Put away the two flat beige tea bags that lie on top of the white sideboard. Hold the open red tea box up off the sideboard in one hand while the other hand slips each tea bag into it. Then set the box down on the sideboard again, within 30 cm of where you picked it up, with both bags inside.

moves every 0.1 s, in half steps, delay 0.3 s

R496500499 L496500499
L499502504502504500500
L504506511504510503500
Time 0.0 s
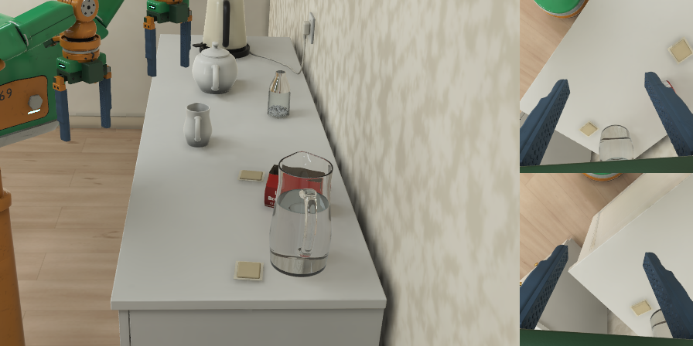C527 R425641568501600500566500575080e391595532 L457627618499600500566500575080e432582659

L512514521507522505500
L522522535511534508500
L532528545517544509500e516504491
L537532550520552510500e511494484
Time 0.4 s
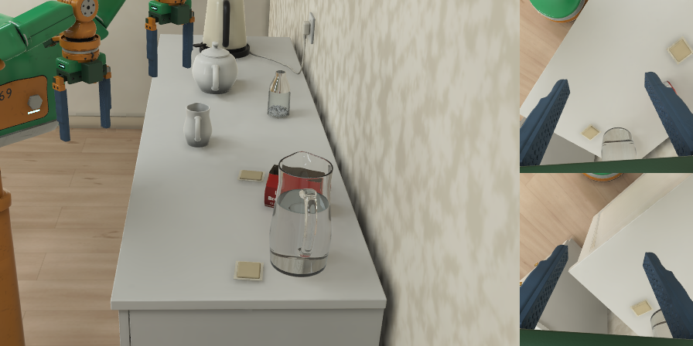C527 R425641567501600500566500575080e391595532 L459629620497600503573500569080e434583659

L540534548523558508500e512490478
L542536545525560507500e516496479
L545534543526560503500e519504483
L544534537526560501500
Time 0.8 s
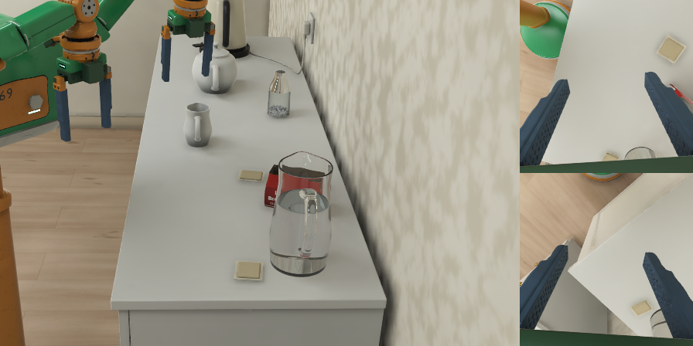C527 R425641568501600500566500575080e390595532 L468636630492598518593501537080e438584656

L545534531525560499500
L548534526525560495500
L547532519524558492500
L549532511524560490500
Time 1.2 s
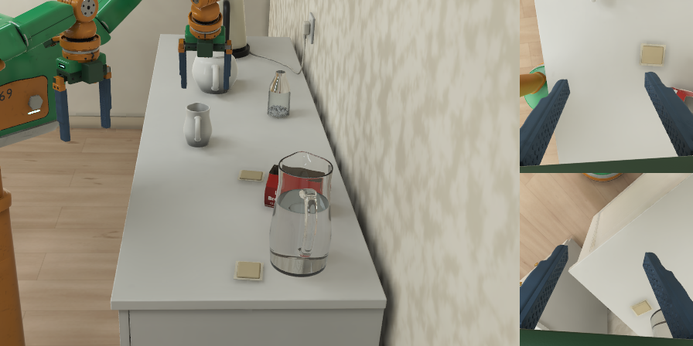C527 R425641567501600500566500575080e390595532 L478644638502593537600500493080e442585654

L548532505523560488500
L547532499521560486500
L548532493519560483500e510524514
L549532487518560481500
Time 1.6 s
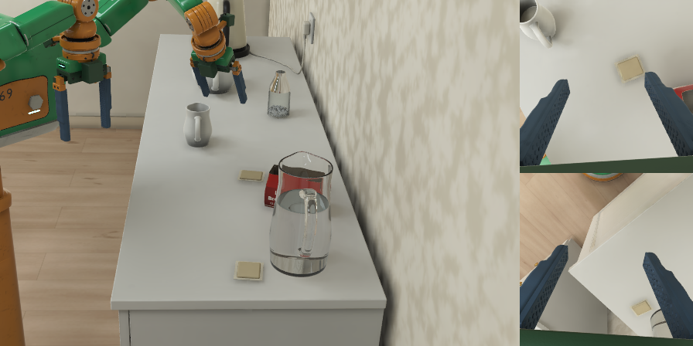C527 R425641567501600500566500575080e390595532 L489652641527584547587500451080e445588654

L549532479516560479500
L546532472514558478500
L544532464510560478500
L543532457508560477500
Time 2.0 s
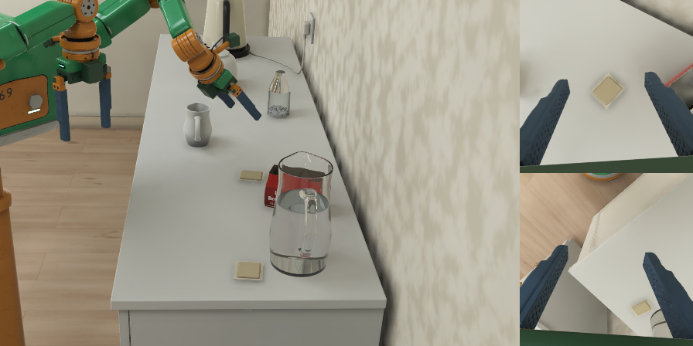C527 R425641568501600500566500575080e390595532 L500659639557572539557500418080e446593656

L540532451507562477500
L539530446505562476500
L533528445500556478500
L526526448500550480500
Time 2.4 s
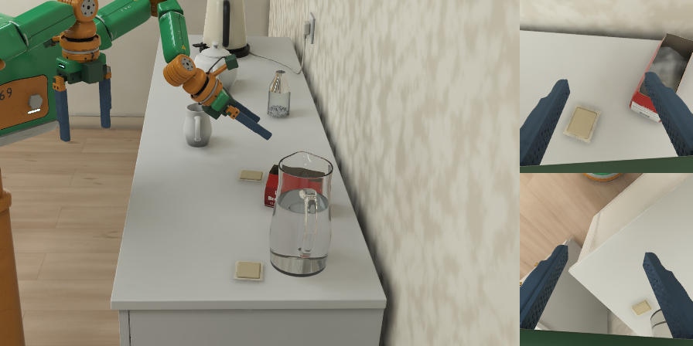C527 R425641567501600500566500575080e390595532 L510667630580559513516500401080e447599659

L518520459499540484500
L510514471498526489500
L501506482499514496500
L497502493500506498500
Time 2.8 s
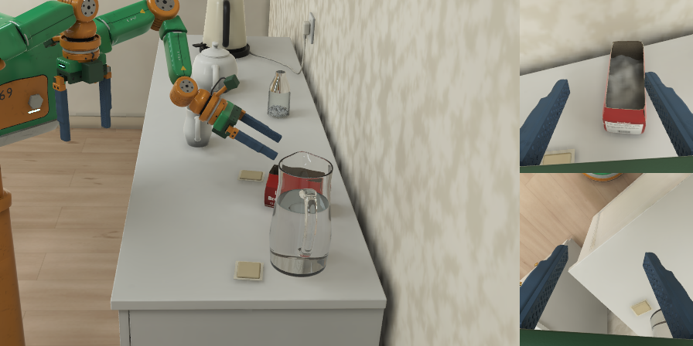C527 R425641568501600500566500575080e390595532 L517672619587546482480500402080e448608662

hold
L498498500
hold
hold
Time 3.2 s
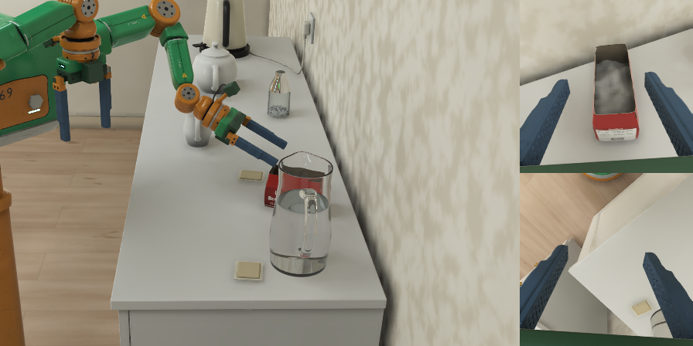C527 R425641567501600500566500575080e390595532 L517673617587544477474500403080e448610663

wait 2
L494498501
L492498500
hold
L498498500
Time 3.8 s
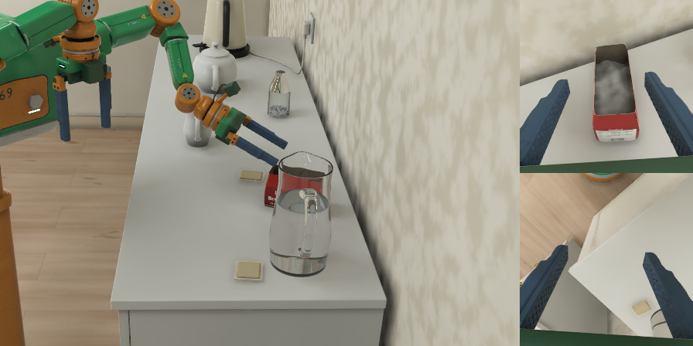C527 R425641567500600500566500575080e390595532 L518673617587544477474500403080e448610663

L498498500
L498500500
L498508498
L501518494500502500500
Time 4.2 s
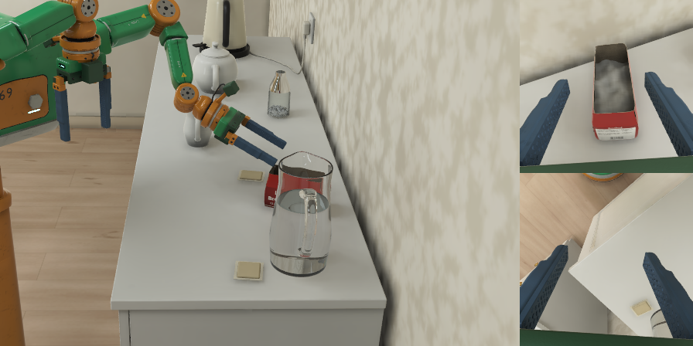C527 R425641567500600500566500575080e390595532 L517673617587544477474500403080e448610663

L505530493
L510540492500502500500
L511544494
L511542494500502500500
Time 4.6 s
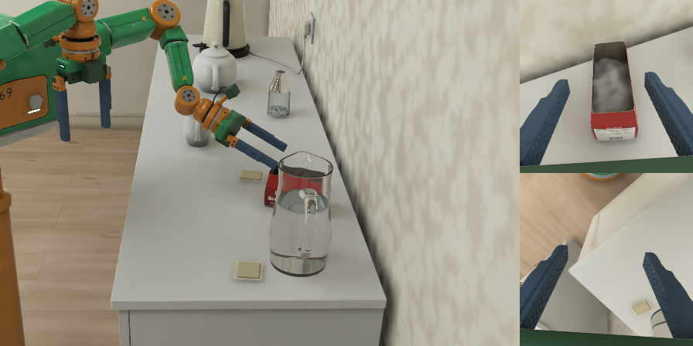C527 R425641567501600500566500575080e390595532 L518676616587544476473500404080e448616663

L513538494
L515536497
L513536496
L511534496
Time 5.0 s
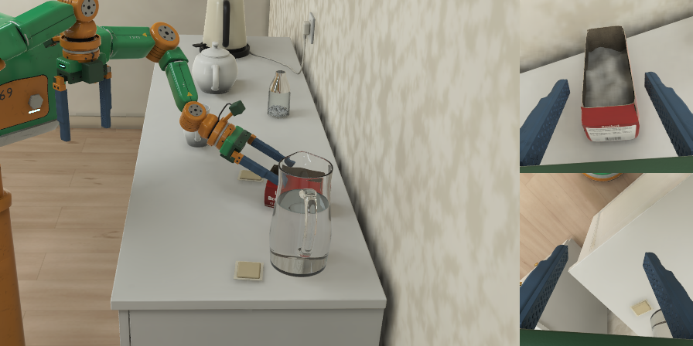C527 R425641568501600500566500575080e390595532 L522686614586544475472500404080e446630664

L509526498
L504516499
L500506500
hold
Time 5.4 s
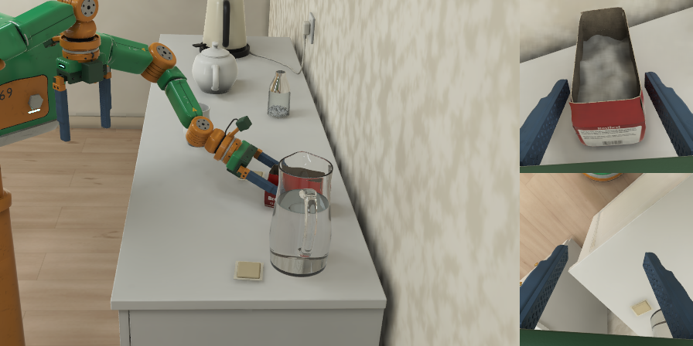C527 R425641567501600500566500575080e390595532 L525693613586543474472500404080e445640661

hold
L496498499502500500497
hold
L498498502500500500497
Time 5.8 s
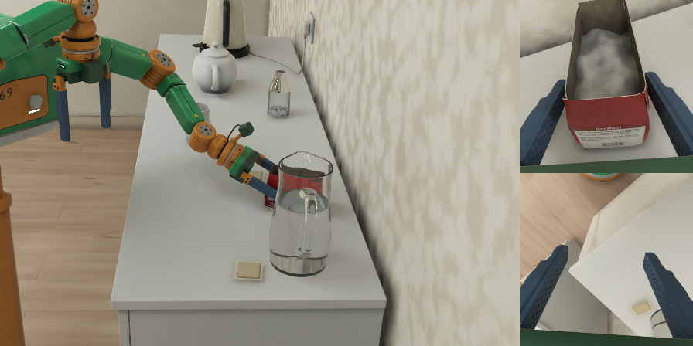C527 R425641567501600500566500575080e390595532 L526695613586543474471500404080e445641660

L498498502
L496498499500500500497
hold
L498498500500500500497
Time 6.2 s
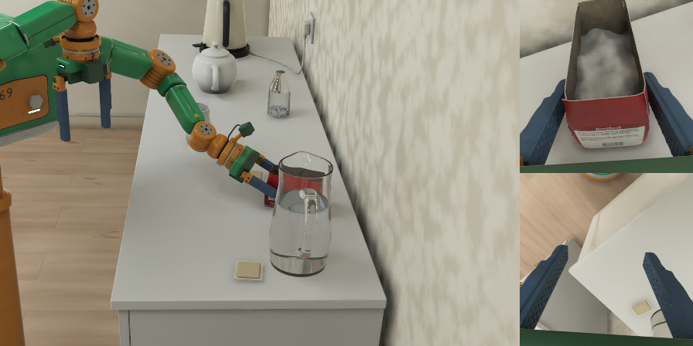C527 R425641567500600500566500575080e390595532 L526695613586544474471500404074e445640660

hold
L498500502500500500497
hold
L496498501500498500497
